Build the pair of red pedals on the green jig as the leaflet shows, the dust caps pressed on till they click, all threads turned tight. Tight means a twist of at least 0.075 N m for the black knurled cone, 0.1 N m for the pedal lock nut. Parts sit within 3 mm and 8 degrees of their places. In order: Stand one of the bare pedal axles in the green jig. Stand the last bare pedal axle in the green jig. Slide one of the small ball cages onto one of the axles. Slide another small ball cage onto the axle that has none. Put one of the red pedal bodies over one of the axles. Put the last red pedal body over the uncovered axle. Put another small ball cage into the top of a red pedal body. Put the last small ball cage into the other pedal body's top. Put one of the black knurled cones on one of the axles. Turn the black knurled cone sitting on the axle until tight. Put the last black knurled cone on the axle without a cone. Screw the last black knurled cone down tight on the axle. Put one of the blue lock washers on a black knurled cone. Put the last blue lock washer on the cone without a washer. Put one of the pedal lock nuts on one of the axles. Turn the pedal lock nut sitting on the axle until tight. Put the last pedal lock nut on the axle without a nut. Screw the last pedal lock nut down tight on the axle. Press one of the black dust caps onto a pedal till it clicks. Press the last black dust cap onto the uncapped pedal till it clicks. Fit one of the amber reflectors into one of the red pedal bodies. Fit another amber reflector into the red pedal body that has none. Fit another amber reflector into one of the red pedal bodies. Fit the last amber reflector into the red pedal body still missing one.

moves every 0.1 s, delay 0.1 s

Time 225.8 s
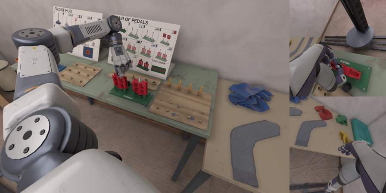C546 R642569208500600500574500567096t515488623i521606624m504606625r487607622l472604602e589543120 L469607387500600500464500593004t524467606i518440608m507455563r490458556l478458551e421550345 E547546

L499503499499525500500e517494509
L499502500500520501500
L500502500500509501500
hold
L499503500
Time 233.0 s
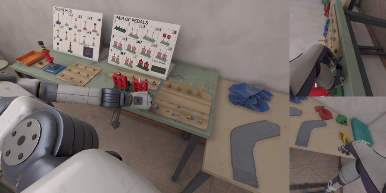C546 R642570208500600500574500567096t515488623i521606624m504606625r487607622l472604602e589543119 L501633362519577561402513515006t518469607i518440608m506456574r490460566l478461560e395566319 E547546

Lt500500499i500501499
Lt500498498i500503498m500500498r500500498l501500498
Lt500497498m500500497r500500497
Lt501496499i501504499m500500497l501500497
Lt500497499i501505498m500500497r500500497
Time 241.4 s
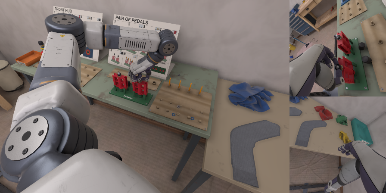C546 R642569208500600500574500567096t515488623i521606624m504606625r487607622l472604602e590544120 L493606376500600500600500494006t517469607i518440609m506457574r490459566l479461559e442543353 E547546

Lt502484491i503515489m500500497r500500497l500500497
L500500500500511500500t503476485i505520484e497498499
L499500501500532500500t503477486m500500497r500500497
L498501501500549500500t503475485i503523483m500500497r500500497l501499498
L498501500500555500500i505524483m500500497l501499498e465504487
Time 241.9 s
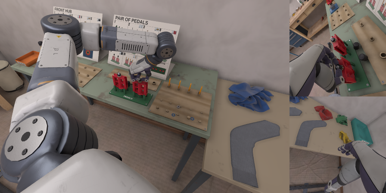C546 R642570208500600500574500567096t515488623i521606624m504606625r487607622l472604602e589543120 L493606376500600499584500446004t518467606i518440608m506456569r490459561l479460556e436544351 E547546

L499501501500555500500m500500497r500500497l501499498
L500502502500556500500m500500497l500500498
L500502501500556500500m500500497r500499497l500500498
L500502501500557499500
L500502501500556499500m500500497r500499498l500499498
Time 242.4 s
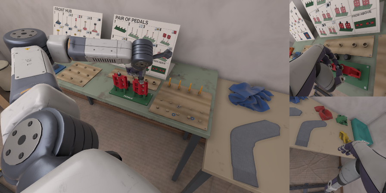C546 R642569208500600500574500567096t515488623i521606624m504606625r487607622l472604602e590544120 L493606376500600499508499400004t518467607i518440609m506456565r490459558l479460553e413552339 E547546

L500503501500555499500
L501503501500552500500t502476484m500499498r500499498
L501502501500548499500
L500502501500544499500
L500502501500543499500
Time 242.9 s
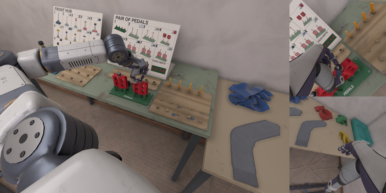C546 R642569208500600500574500567096t515488623i521606624m504606625r487607622l472604602e590544120 L493606377499600500426499433004t518467607i518440609m506455563r490458556l478459551e400558327 E547546

L501502500499543499500
L501503500499543500500
L501503500499545500500
L501503500499548500500
L501503500499552500500
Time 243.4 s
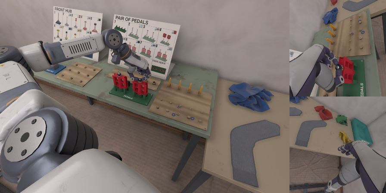C546 R642569208500600500574500567096t515488623i521606624m504606625r487607622l472604602e590544120 L494606377499600501400499508004t518467607i518440609m506455563r490458556l478459551e405555333 E547546

L501503499499555500500
L501503499498556500500
L500502499498556501500e546485529
L500502499499557501500
L500502499499556501500
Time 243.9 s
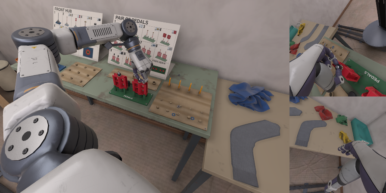C546 R642569208500600500574500567096t515488623i521606624m504606625r487607622l472604602e590544120 L494606376500600501454499589004t518467607i518440609m506455563r490458556l478459551e426548347 E547546

L500502499499556501500e544489518
L500502499499556501500
L499502499499556501500e532489509
L499502499499554501500
L499502500499541501500
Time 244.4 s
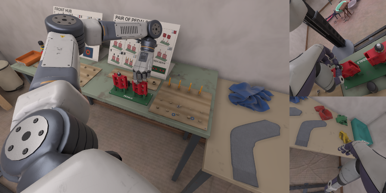C546 R642569208500600500574500567096t515488623i521606624m504606625r487607622l472604602e589544120 L494606376501600500551499586004t518467607i518440609m506455563r490458556l478459551e443543354 E547546

L500502500500525501500t502479488i505522485
L500502500500511501500t501491496i502510495
Lt500501500i500499500
Lt500503500i500497500
L500502500t500505500i499495500
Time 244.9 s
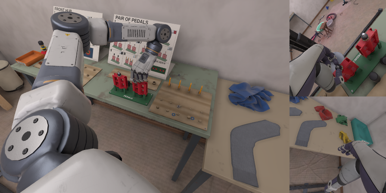C546 R642569208500600500574500567096t515488623i521606624m504606625r487607622l472604602e590544120 L494606375500600500570500572006t518468606i518439609m506455563r490458556l478459551e445543354 E547546

Lt500507501i499493499m500501504r500500503l500501502
Lt499505500i499495499m500502507r500501504l500502505
Lt500501500i500498499m500501509r500503504
L500500500500498500500r500501505
L500500500500482500500m500499504l501500502
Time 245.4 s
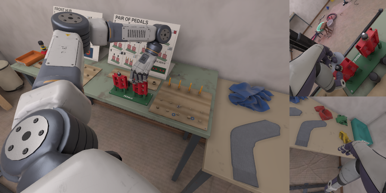C546 R642569208500600500574500567096t515488623i521606624m504606625r487607622l472604602e590544120 L494607375500600500567500574014t517473607i517433608m506457572r490460562l478461556e445543354 E547546

L501500501500460500500m500499502r500500504e489501497
L501500501500447500500m500500502l501500502
L500500501500444499500r500500502l500500502
L499500501500444499500r500500502
L500499501500444499500l500500501e461506485
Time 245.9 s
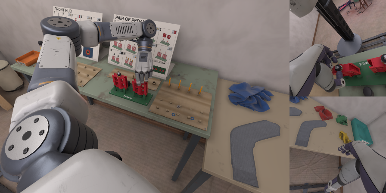C546 R642569208500600500574500567096t515488623i521606624m504606625r487607622l472604602e590544119 L494607376499600500478500598013t518473607i517433608m506457574r490460566l479461559e434546351 E547546

L500499501500443500500
L500499501500444500500
L499500501500444499500
L499500501501444499500
L499500500501446499500
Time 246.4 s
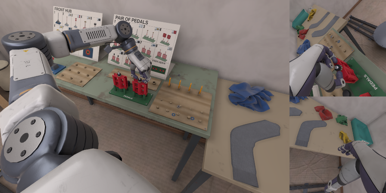C546 R642569208500600500574500567096t515488623i521606624m504606625r487607622l472604602e590544119 L494607377499600499405499532013t518473607i517433608m506457574r490460566l479461559e412552338 E547546

L500499500501448499500
L500499500501451500500e476514475
L500499500501454500500
L500499500500457499500
L499500500500457499500
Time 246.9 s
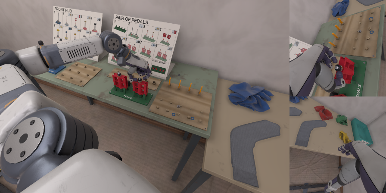C546 R642569208500600500574500567096t515488623i521606624m504606625r487607622l472604602e590544120 L493606377499600500410499457013t518473607i517433608m506457574r490460566l479461559e400558327 E547546

L499500500500456500500
L500500500500455500500
L500500500500454500500
L500500500500451500500
L500500500500447500500
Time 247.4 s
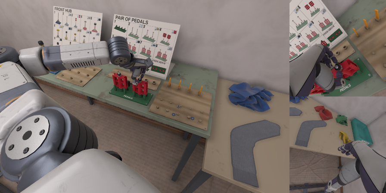C546 R642569208500600500574500567096t515488623i521606624m504606625r487607622l472604602e590544120 L493606376501600499481499402013t518473607i517433608m506457574r490460566l479461559e405555332 E547546

L499500500500445501500
Re500500501 L500500500500444501500e548481535
L500500499500444501500
L500498500500443502500
L500501498499443502500
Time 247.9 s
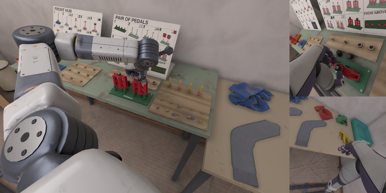C546 R642569208500600500574500567096t515488623i521606624m504606625r487607622l472604602e590544120 L493606376501600501574500432013t518473607i517433608m506457574r490460566l479461559e427547348 E547546

L500500499499444501500e541492516
L500500499499447500500t500495500i501505500e534490511
L501499499499462500500e522489506
L500500499499480501500i500505500
L500500500500493500500i500505500
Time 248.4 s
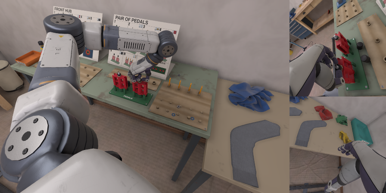C546 R642570208500600500574500567096t515488623i521606624m504606625r487607622l472604602e589544120 L493606375500600500600500491007t518469607i518437608m506457574r490460566l479461559e442543353 E547546

L499500500500498500500i500505500
Lt500498498i501504498r500500499
Lt501488493i502512493m500500497r500500497l500500498
L500501500500505500500t503479487i505519486
L500501500500525500500t503477486i505520485m500500497r500500497l501500497
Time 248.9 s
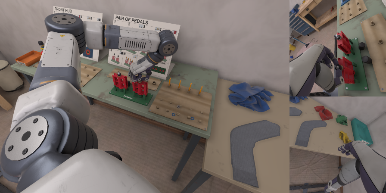C546 R642569208500600500574500567096t515488623i521606624m504606625r487607622l472604602e589544120 L493606375500600500599500486004t518468606i518440607m506457572r490460564l478461557e441543353 E547546

L499501501500545500500t503475485i505523484m500500497r500500497e479501493
L499501501500554500500m500500497l501499498
L499501501500557500500m500500497r500500497l500499498
L499502501500556500500m500500497l500500498
L500502502500556500500m500500497r500500497l500500498
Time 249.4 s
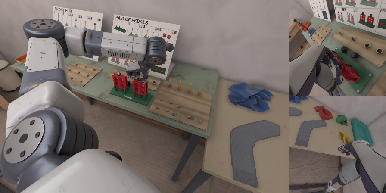C546 R642569208500600500574500567096t515488623i521606624m504606625r487607622l472604602e590544120 L493606376500600499553500415004t519467607i518440608m506457568r491460560l479460554e424547347 E547546

L500502501500557500500
L501503501500557500500m500500497r499499498l500499498
L501503501500556499500
L501503501500553499500
L500503501500550499500m500499499r500499499l500499499
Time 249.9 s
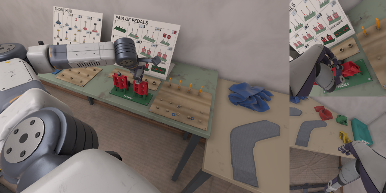C546 R642569208500600500574500567096t515488623i521606624m504606625r487607622l472604602e590544120 L493606377499600499449499414004t519467607i518440608m506457564r490459558l478459552e403556331 E547546

L500503501500546499500
L501503500500544499500
L501503500500543499500m500499499r500499499
L501503500500544500500
L501503500500546500500
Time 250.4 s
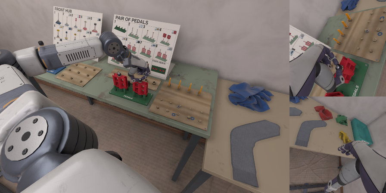C546 R642569208500600500574500567096t515488623i521606624m504606625r487607622l472604602e590544120 L494606377499600500403499477005t519467607i518440608m506455562r490458556l478458551e401557329 E547546

L501503500500547500500
L501503499499550500500
L500503499499554500500
L500503499499557500500
Re500500501 L501503499499557500500e544485530
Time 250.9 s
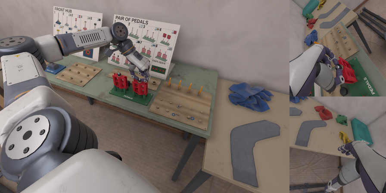C546 R642569208500600500574500567096t515488623i521606624m504606625r487607622l472604602e590544120 L494606376500600501425500566005t519467607i518440608m506455562r490458556l478458551e415551341 E547546

L501503499499557500500
L500503499500556501500
L499503498499557501500e544490519
L499503499499557501500e540487514
L499503500500558501500
